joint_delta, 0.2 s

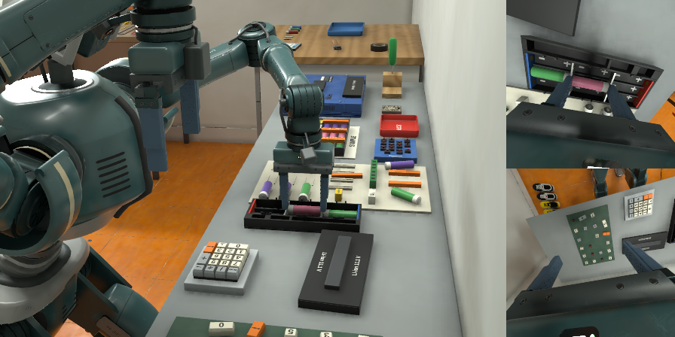R joints 160 52 -117 102 -44 112 -131, 319 -264 327, 0 0 -100, 0 100 0, 110. L joints 110 46 -109 116 -79 80 -23, 405 176 35, 0 -1 -100, -100 -1 0, 64. Torso joints 264. Base. Camera 564 -907 577, -21 89 -39, 98 22 -4

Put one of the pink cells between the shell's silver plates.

L500500500500500500500515 B500500500
